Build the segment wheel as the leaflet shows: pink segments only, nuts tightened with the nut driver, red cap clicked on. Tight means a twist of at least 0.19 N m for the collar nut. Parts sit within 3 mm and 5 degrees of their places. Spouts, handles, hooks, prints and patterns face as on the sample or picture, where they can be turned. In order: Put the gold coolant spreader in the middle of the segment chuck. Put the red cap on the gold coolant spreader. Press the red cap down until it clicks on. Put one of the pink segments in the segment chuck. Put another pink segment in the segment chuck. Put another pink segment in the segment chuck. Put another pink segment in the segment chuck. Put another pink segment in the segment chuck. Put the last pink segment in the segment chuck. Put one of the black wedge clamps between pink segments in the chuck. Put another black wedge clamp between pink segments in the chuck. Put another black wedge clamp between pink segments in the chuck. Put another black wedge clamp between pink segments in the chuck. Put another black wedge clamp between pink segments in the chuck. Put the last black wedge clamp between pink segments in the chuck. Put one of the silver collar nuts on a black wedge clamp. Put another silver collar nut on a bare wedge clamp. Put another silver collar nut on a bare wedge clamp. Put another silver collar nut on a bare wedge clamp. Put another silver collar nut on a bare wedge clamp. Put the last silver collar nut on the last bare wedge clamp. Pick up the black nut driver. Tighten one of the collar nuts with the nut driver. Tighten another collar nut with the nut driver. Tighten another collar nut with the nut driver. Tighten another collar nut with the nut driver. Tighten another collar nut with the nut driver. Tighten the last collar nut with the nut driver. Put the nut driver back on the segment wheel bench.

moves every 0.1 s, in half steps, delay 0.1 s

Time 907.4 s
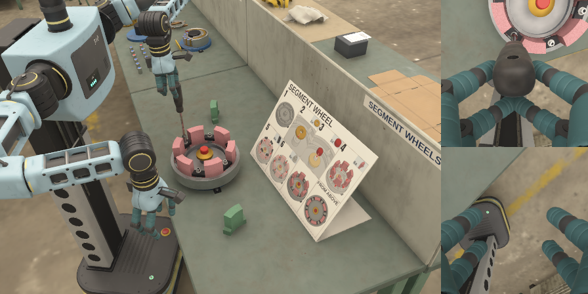C541 R447681393501600500461500408058t519463631i519537631m481536631r481464631e372621375 L447659502505600499500499400025t519520631i519479631m481495626r481505626e456603578

L498496502500498500500
L498492500500490500500
L498492494500460500500
L500492488500424500500
L504496484500388500500e502482472
L508498482500364500500e500476466
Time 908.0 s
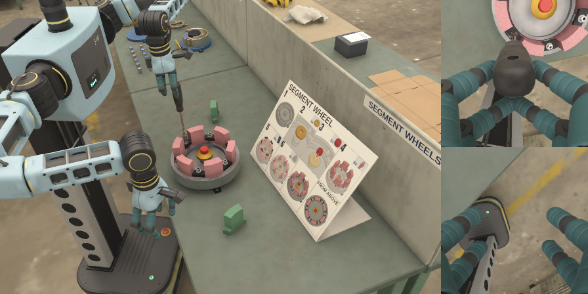C541 R447681393501600500461500408058t519463631i519537631m481536631r481464631e372621375 L447659501505600500517500401025t519520631i519479631m481495626r481505626e456602577

L514498482500348498500e498472468
L518498484500342498500e496474472
L522498490500340498500e496478480
L524498494500340500500e494478486
L526498500500340500500e494480496
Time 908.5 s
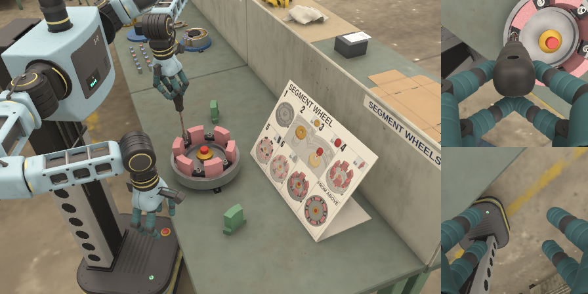C541 R447681393501600500461500408058t519463631i519537631m481536631r481464631e372621375 L450659498503600505591500459025t519520631i519479631m481495626r481505626e456598571

L526498506500340500500e492480502
L524498512500338500500e490482510
L522498518500338498500e488480518
L518498522500338498500e486480524
L512498526500340500500e484478528
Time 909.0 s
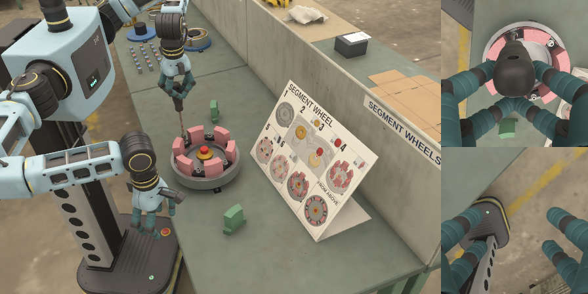C541 R447681393501600500461500408058t519463631i519537631m481536631r481464631e372621375 L455658498497600505579500561025t519520631i519479631m481495626r481505626e454594572

L506498528500340500500e480476532
L502498530500340500500e478472534
L496498530500338500500e474470534
L490498530500338500500e472468532
L484498526500338500500e468464528
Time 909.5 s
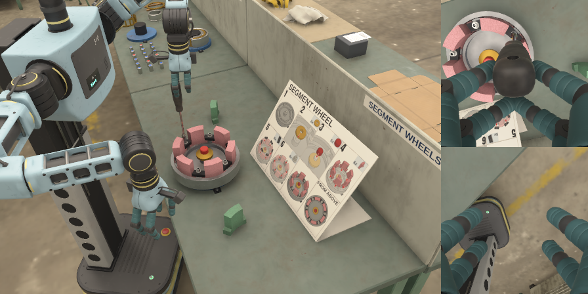C541 R447681393501600500461500408058t519463631i519537631m481536631r481464631e372621375 L456658503495600500483500599025t519520631i519479631m481495626r481505626e450589578

L480498524500340500500e466460522
L474498518500340500500e464456512
L472498514500340500500e464452504
L470498508498338500500e462448492
L470498502498338500500e460444480
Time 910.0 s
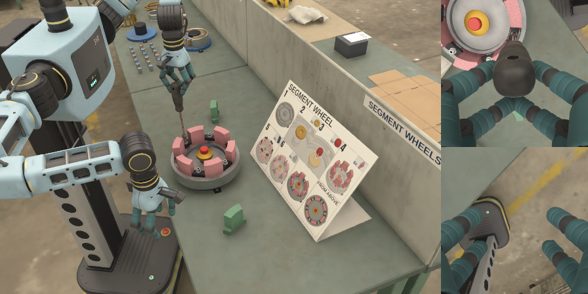C541 R447681393501600500461500408058t519463631i519537631m481536631r481464631e372621375 L453658507498600496405500532025t519520631i519479631m481495626r481505626e444581582

L472498496498338500500e456440466
L474498490500338500500e454440454
L478498486500338500500e451440442
L482498482500346500500e451446436
L488498486498386500500
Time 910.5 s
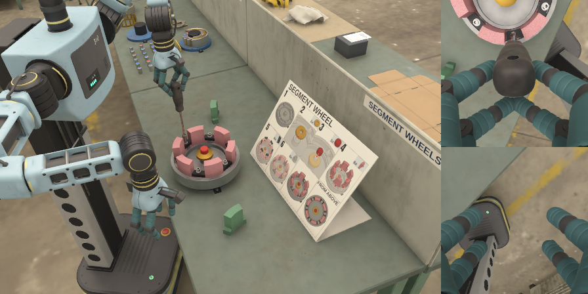C541 R447681393501600500461500408058t519463631i519537631m481536631r481464631e372621375 L448658506503600496428500431025t519520631i519479631m481495626r481505626e435569576

hold
Lt500476490i500538478
hold
hold
hold
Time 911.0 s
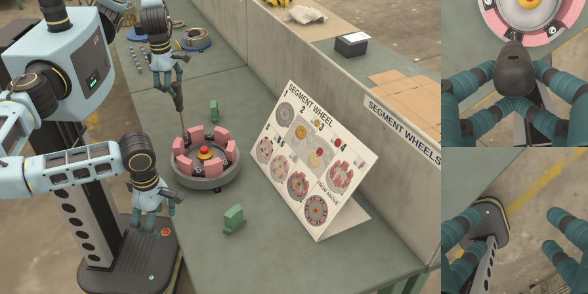C541 R447681393501600500461500408058t519463631i519537631m481536631r481464631e372621375 L447658504505600498470499405025t519520631i519479631m481495626r481505626e430564570

L498502504500516500500
L498506508500540500500
L504506516500578500500
L510506522500614498500e538542548
L516504522500640498500e545552552
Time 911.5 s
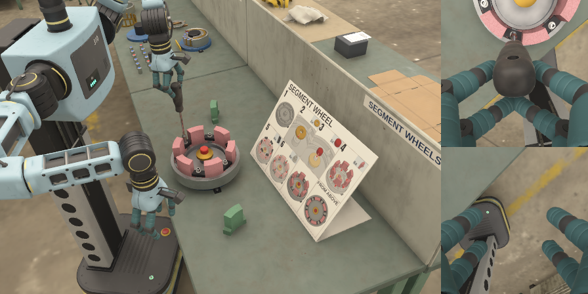C541 R447681393501600500461500408058t519463631i519537631m481536631r481464631e372621375 L447659504504600497454499411025t519520631i519479631m481495626r481505626e432566572

L520504520500654500500e546558548
L524504514500660500500e546562540
L526504510500658500500e544562530
L524504506500642500500
L520504502502622500500
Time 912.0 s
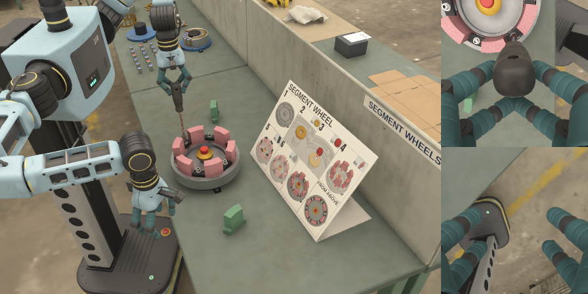C541 R447681393501600500461500408058t519463631i519537631m481536631r481464631e372621375 L451659507500600494401499489025t519520631i519479631m481495626r481505626e441577581

L516504500502606500500
L514504496500598500500e524530494
L512504494500596500500
L512504492500594500500
L510504490500594498500
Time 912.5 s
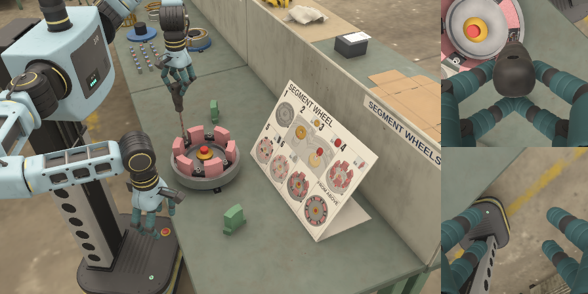C541 R447681393501600500461500408058t519463631i519537631m481536631r481464631e372621375 L454659506496600496420499560025t519520631i519479631m481495626r481505626e446584582

L508504490500594498500e520522482
L506504488500594498500e518520480
L504504488500594500500e518520478
L502504486500594500500e518520476
L502504486500594500500e516518476
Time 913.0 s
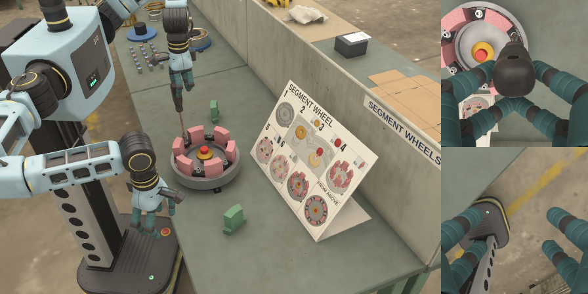C541 R447681393501600500461500408058t519463631i519537631m481536631r481464631e372621375 L456659504494600498470500596025t519520631i519479631m481495626r481505626e450589579

L500504486500594498500
L496504486500594498500
L494504486500596498500
L492504486500594498500e512514478
L490504488500594500500e510512478
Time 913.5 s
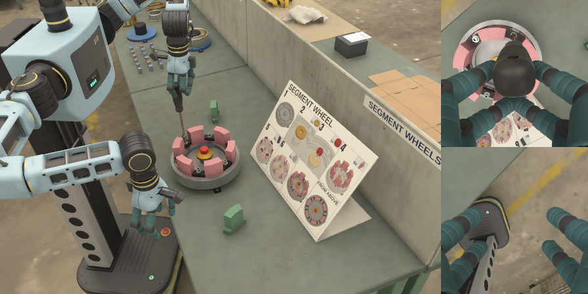C541 R447681393501600500461500408058t519463631i519537631m481536631r481464631e372621375 L456659501495600502532500595025t519520631i519479631m481495626r481505626e453592575

L488500488500594500500
L486498490500594500500
L484498492500594500500
L484498494500592500500e508512488
L484498496500592500500e506508490
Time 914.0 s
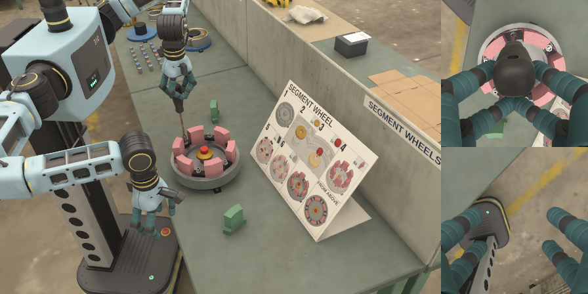C541 R447681393501600500461500408058t519463631i519537631m481536631r481464631e372621375 L454660498497600505582500557025t519520631i519479631m481495626r481505626e455595572

L482498498500592500500e504506492
L480498500500594500500e504508496
L480498502500594500500e504510498
L480498504500594500500e504512500
L482498506500594500500e504514504
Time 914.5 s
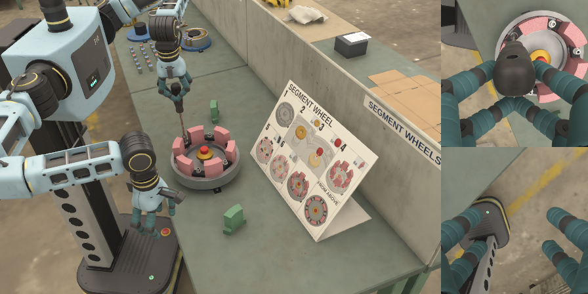C541 R447681393501600500461500408058t519463631i519537631m481536631r481464631e372621375 L451660497500600505600500498025t519520631i519479631m481495626r481505626e455597571

L482498508500592500500e504512506
L486498508500576500500
L490498506500558500500
L500498502500490500500
hold
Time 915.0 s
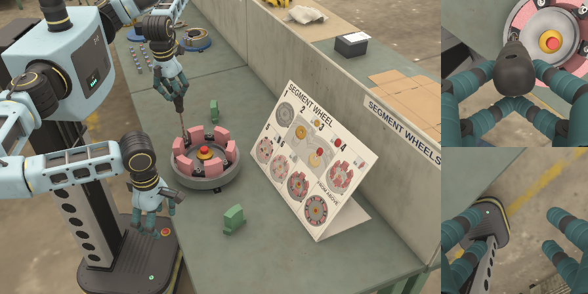C541 R447681393501600500461500408058t519463631i519537631m481536631r481464631e372621375 L449660498503600504584499446025t520520631i519479631m481495626r481505626e456599572

R498498502
hold
hold
L498498502500494500500
L498496502500488500500
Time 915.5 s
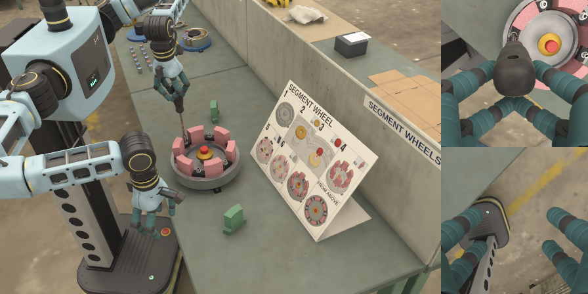C541 R447681393501600500461500408058t519463631i519537631m481536631r481464631e372621375 L449660498503600504590500456025t519520631i519479631m481495626r481505626e456599571

L498492502
L498484502500492500500
L498474502500490500500
L498464502500484500500e492480500
L498464502500466500500e490476498
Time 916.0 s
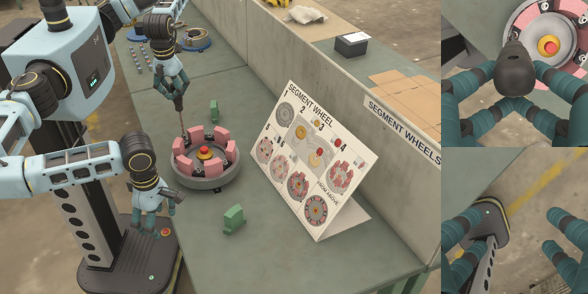C541 R447681393501600500461500408058t519463631i519537631m481536631r481464631e372621375 L449658498502600505592500462025t519520631i519479631m481495626r481505626e456598571

L498466502500446500500e490474498
L498466500500422500500e488472496
L498466500500400500500e486468496
L496464498500378500500e484464494
L496462496500362500500e482460494
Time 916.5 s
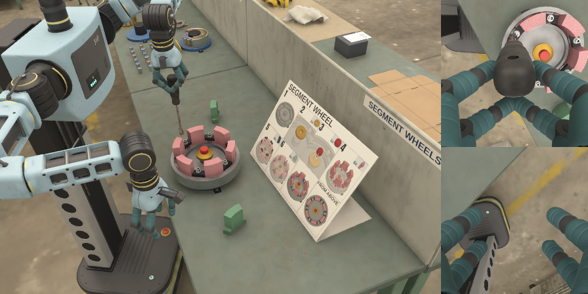C541 R447681393501600500461500408058t519463631i519537631m481536631r481464631e372621375 L449651498501600505600500499025t519520631i519479631m481495626r481505626e454593571

L494462492500352500500e478456494
L494462490500346500500e476456492
L492466486500342500500e474456490
L490470482500342500500e472454488
L488478478500340500500e470454484
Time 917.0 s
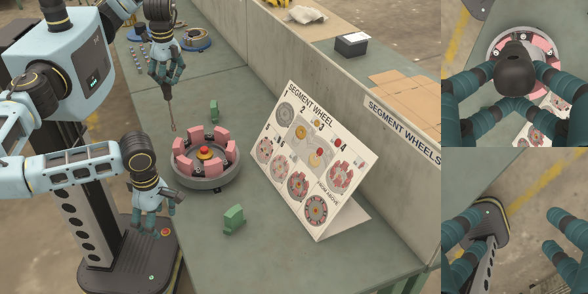C541 R447681393501600500461500408058t519463631i519537631m481536631r481464631e372621375 L449644496496600504557499582025t519520631i519479631m481495626r481505626e449584570

L486486474500340500500i501538478e468454482
L486496474500340500500i501538478e466454478
L486502474498342500500i501538478e462454476
L486510474498342500500i501538478e458452474
L486514476498342500500i501538478e454452470
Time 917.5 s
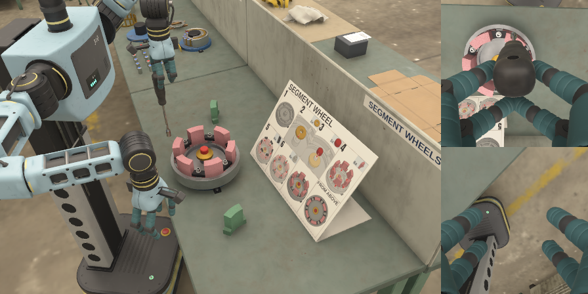C541 R447681393501600500461500408058t519463631i519537631m481536631r481464631e372621375 L446642490495600499455499589025t519520631i519479631m481495626r481505626e443575567

L486520478500340500500i501538478e460460466
L488522480500340498500i501538478e466468466
L490526482500342498500i501538478e478480468
L490530484498348498500i501538478e486488470
L490532488498358498500i501538478e490494470
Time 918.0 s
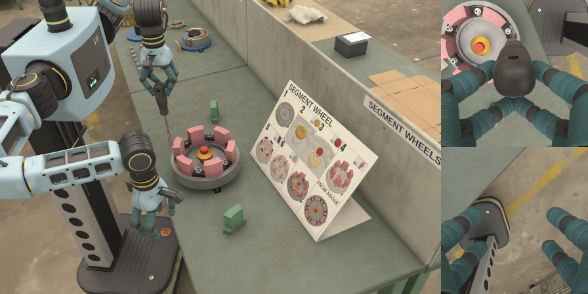C541 R447681393501600500461500408058t519463631i519537631m481536631r481464631e372621375 L444646485499600496400499503025t519520631i519479631m481495626r481505626e435568560

L492530492498372500500i501538478e498500474
L494528494498388500500i501538478e494498474
L494526496498406500500i501538478
L496522498500426498500i501538478
L496518500500444498500i501538478
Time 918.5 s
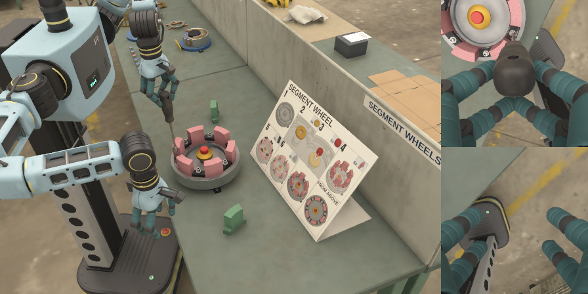C541 R447681393501600500461500408058t519463631i519537631m481536631r481464631e372621375 L443652483503600496431500427025t519520631i519479631m481495626r481505626e434567555

L496510502500464500500i501538478
Li501538478
L498500504498492500500i502538478
Li502538478
Li502538478
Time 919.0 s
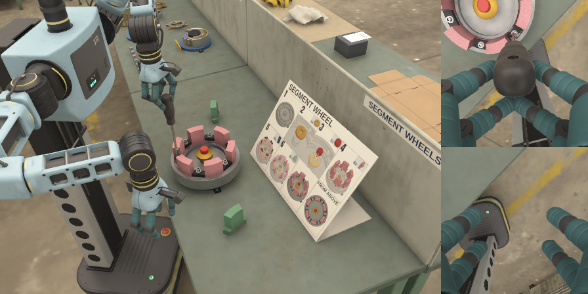C541 R447681393501600500461500408058t519463631i519537631m481536631r481464631e372621375 L443655483504600497452500412025t519520631i519479631m481495626r481505626e432565552

Li502538478
L498500502i502538478
L498510500500504500500i502538478
L498520500500510500500i502538478
L500522502500520500500i502538478
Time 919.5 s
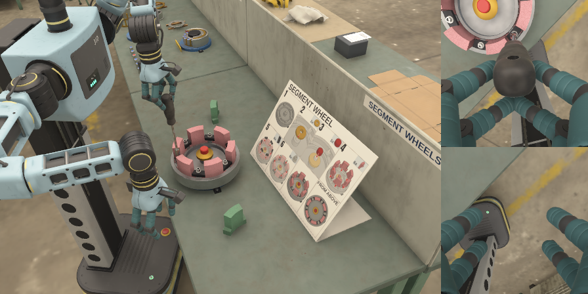C541 R447681393501600500461500408058t519463631i519537631m481536631r481464631e372621375 L443655483504600497452499412025t519520631i519479631m481495626r481505626e432565552

L502518506500536500500i502538478
L508510512500574500500i502538478e534524520
L512504516500612500500i502538478e548538534
L518504516500642500500i502538478e558550539
L524504514500656500500i502538478e562560539
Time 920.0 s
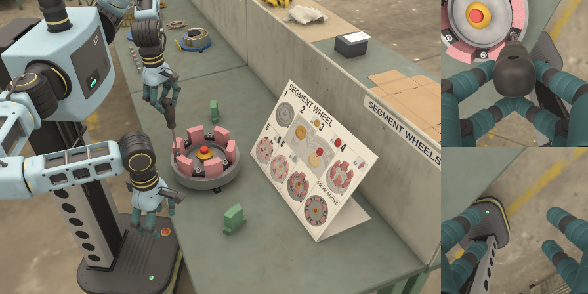C541 R447681393501600500461500408058t519463631i519537631m481536631r481464631e372621375 L444658483503600496426500433025t519520631i519479631m481495626r481505626e437569554

L526504508500662500500i502538478e560566531
L528504504500662500500i502538478e556566521
L526504498500664500500i502538478e550566509
L524504492500664500500i502538478e544564498
L520504486500664500500i502538478e536560486
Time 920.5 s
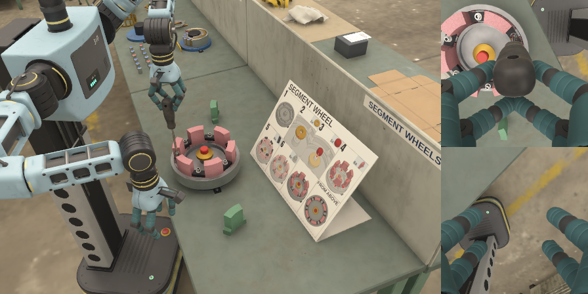C541 R447681393501600500461500408058t519463631i519537631m481536631r481464631e372621375 L449658484498600495405499532025t519520631i519479631m481495626r481505626e448581560

L516504482500664500500i502538478e530556476
L512504480500664498500i502538478e526550468
L506504478500664498500i502538478e522546464
L500504476500664498500i502538478e516540460
L494504476500664500500i502538478e512538460
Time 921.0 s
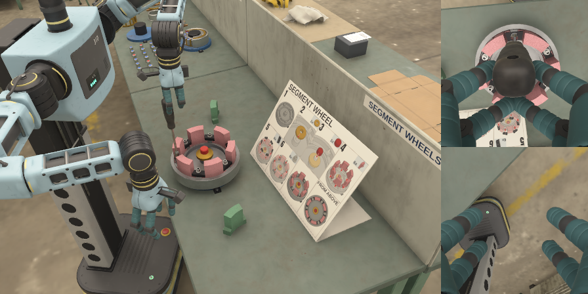C541 R447681393501600500461500408058t519463631i519537631m481536631r481464631e372621375 L452658481494600500485500599025t519520631i519479631m481495626r481505626e454591557

L488504476500664500500i502538478e508532460
L482504478500664500500i502538478e506530464
L478502484500664498500i502538478e506526470
L474504488500664500500i502538478e506526478
L472504494498664500500i502538478e506522486
